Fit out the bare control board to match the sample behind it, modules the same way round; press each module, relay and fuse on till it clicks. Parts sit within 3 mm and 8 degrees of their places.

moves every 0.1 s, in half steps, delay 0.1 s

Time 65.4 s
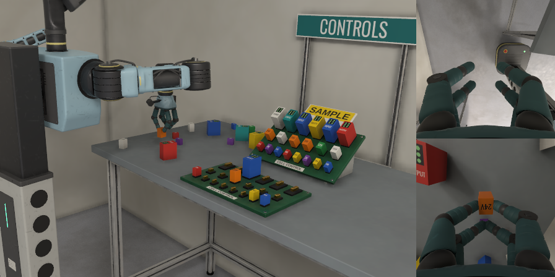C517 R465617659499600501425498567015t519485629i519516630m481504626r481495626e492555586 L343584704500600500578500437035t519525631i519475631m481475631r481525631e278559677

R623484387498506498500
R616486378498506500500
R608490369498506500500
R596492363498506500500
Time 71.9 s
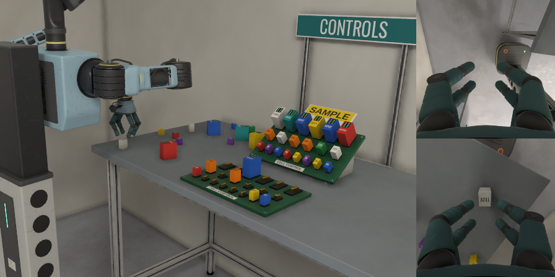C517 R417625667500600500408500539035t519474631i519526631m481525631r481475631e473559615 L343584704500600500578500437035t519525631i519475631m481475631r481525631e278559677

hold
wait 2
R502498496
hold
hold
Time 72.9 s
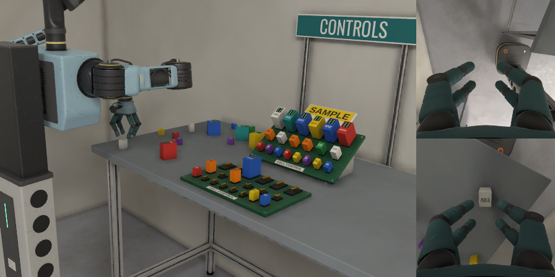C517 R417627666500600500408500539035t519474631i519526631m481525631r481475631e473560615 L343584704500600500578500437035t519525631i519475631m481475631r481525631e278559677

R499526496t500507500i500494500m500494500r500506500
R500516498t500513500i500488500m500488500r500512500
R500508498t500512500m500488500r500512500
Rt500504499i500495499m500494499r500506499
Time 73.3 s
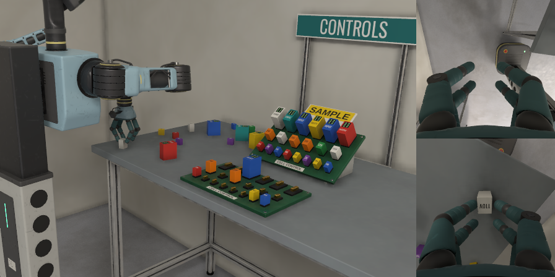C517 R416631666500600499408500540018t519484632i519518631m481517631r481483631e472562615 L343584704500600500578500437035t519525631i519475631m481475631r481525631e278559677

Rt499512494i500482492m500483492r500517492
Rt499522488i500467481m500470482r500529482
Rt500527484i500460474m500466476r500534476
R501500496t500526485m500474481r500526481
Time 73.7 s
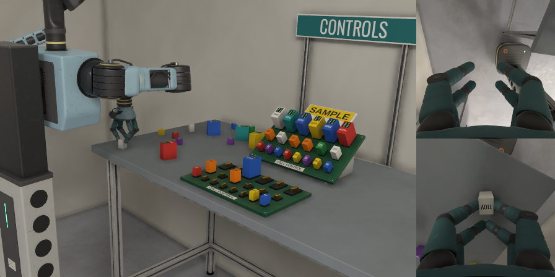C517 R416631666500600499408500540015t519486630i519517631m481505626r481495626e472562615 L343584704500600500578500437035t519525631i519475631m481475631r481525631e278559677

R501496496t500527485i500459473m500473480r500527481
R501478496t500526486m500473481
R503454494e504472499
R512422487500502500500
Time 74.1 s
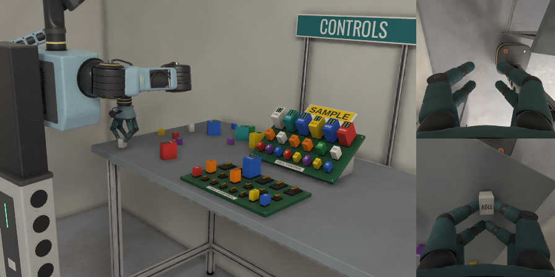C517 R417628666500600500408500540015t518486630i519517631m481505626r481495626e472561615 L343584704500600500578500437035t519525631i519475631m481475631r481525631e278559677

R527398475
R555398451500504500500
R582416428500506500500
R605448407500510500500e583474386
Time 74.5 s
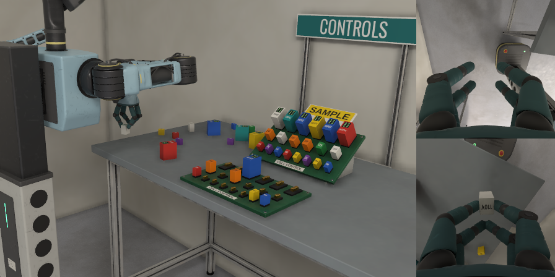C517 R424612659500600501409499541015t519486630i519517631m481505627r481495626e480553606 L343584705500600500578500437035t519525631i519475631m481475631r481525631e278559677

R620474394498512500500e582486363
R625490387498512500500e572494346
R628498385498512500500
R628500385498512500500
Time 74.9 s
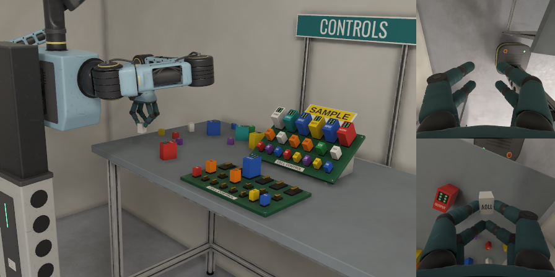C517 R448609639499600502412498548015t519486630i519517631m481505627r481495626e493551581 L343584704500600500578500437035t519525631i519475631m481475631r481525631e278559677

R628502385498512498500
R628502383496512498500
R628504383496512498500
R628504385498512500500
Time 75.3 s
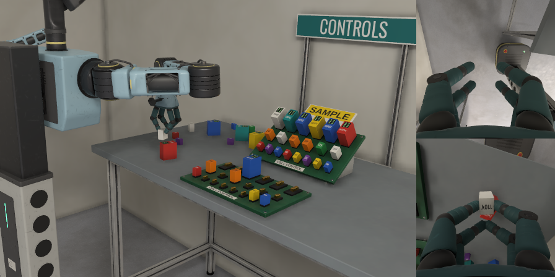C517 R469609619499600502416499554015t519486630i519517631m481505627r481495626e494554549 L343584704500600500578500437035t519525631i519475631m481475631r481525631e278559677

R630504386498512500500
R630504386498512500500
R630506384498512498500
R628506383498512498500
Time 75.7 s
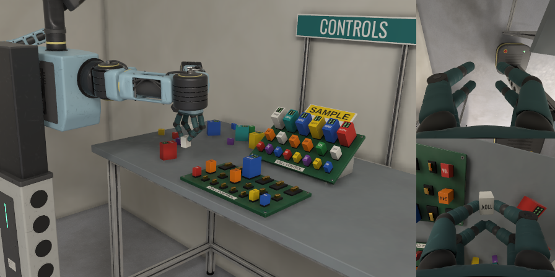C517 R489610602499600502420498559015t519486630i519517631m481505627r481495626e484557525 L343584704500600500578500437035t519525631i519475631m481475631r481525631e278559677

R628506383498512498500t500525487i499459472e444512430 Le500500498
R628506385498512498500e452512448
R628508385498512498500e466510465
R628508385498512498500e477506477
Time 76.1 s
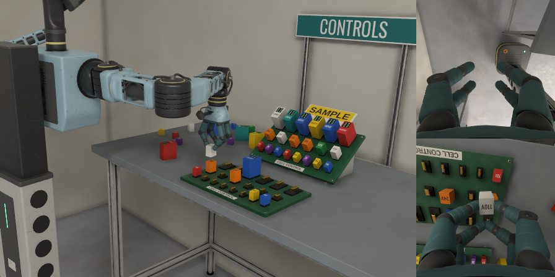C517 R510611583499600502424498565015t519486630i519517631m481505627r481495626e475559515 L343584704500600500578500437035t519525631i519475631m481475631r481525631e278559677

R628508383498512498500
R628508383498512498500
R628508385498512498500
R625512387498510498500i499459471
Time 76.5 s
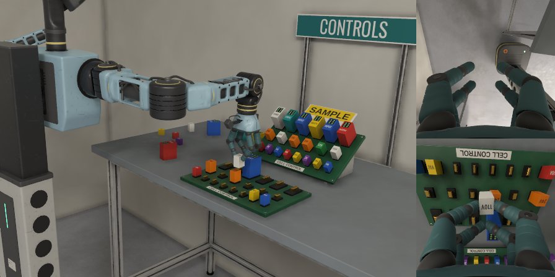C517 R532612563498600502429497570015t519486630i519517631m481505627r481495626e474559514 L343584704500600500578500437035t519525631i519475631m481475631r481525631e278559677

R619516392496508498500
R603526406497506496500
R582536424
R551542450i499459471
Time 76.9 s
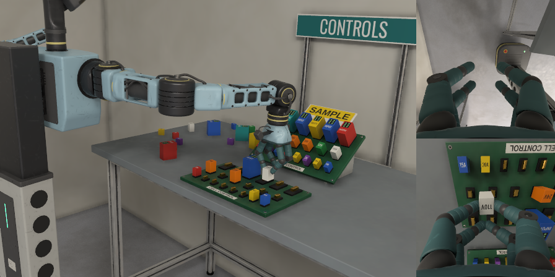C517 R551617547498600502431497573015t519486630i519517631m481505627r481495626e480558520 L344584704500600500578500437035t519525631i519475631m481475631r481525631e278559677

R526542473i499459471m500473480
R509528489i499459471
R501514494i499459471
Ri499459471
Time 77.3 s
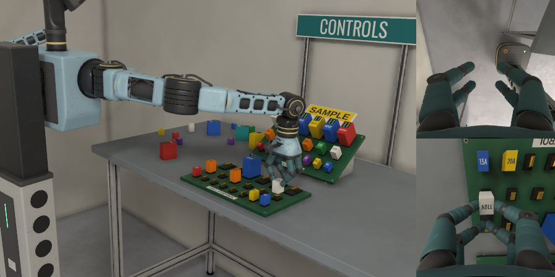C517 R554622544499600501431499573015t519486630i519517631m481505627r481495626e482558522 L344584704500600500578500437035t519525631i519475631m481475631r481525631e278559677

Ri499459471
Ri499459471
Ri499459471
R498498500i498459471
R496498501i498459471
Ri498458471
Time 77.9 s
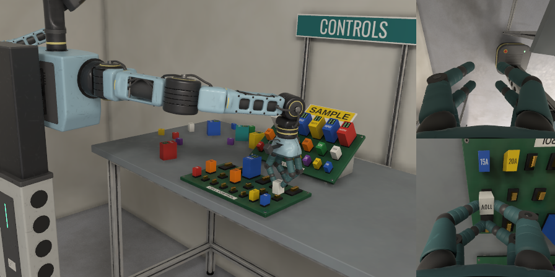C517 R554623543500600501432499573015t519486630i519517631m481505627r481495626e481558522 L344584704500600500578500437035t519525631i519475631m481475631r481525631e278559677

R496498501i498458471
Ri498458470
Ri498458470
Rt500525488i498459471
Ri498459471
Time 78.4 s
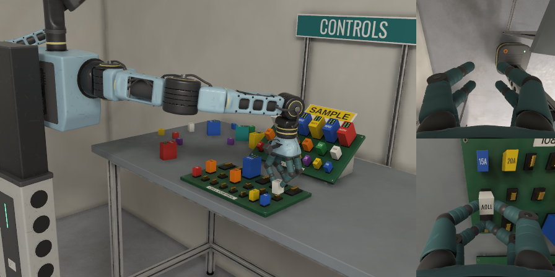C517 R554623544500600501432499573015t519486630i519517631m481505627r481495626e481558522 L344584704500600500578500437035t519525631i519475631m481475631r481525631e278559677

R498498500502500502500i498459470
R498500498505500505500i498459470
R498502498507500507500t500526487i498459471
R498504498i498459471
